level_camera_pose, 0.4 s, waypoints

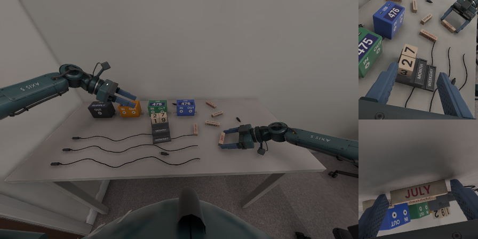R 225 459 381, -75 58 32, -40 -1 -92, 90. L -201 279 440, 80 58 16, 24 -7 -97, 57. Base. Camera 477, 0 66 75, 100 0 0
R556615345425558532460499408090 L450570360580558516524493403057 B500500500

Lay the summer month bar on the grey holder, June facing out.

R556615345425558532460499408066 L436568353580558515527488404057
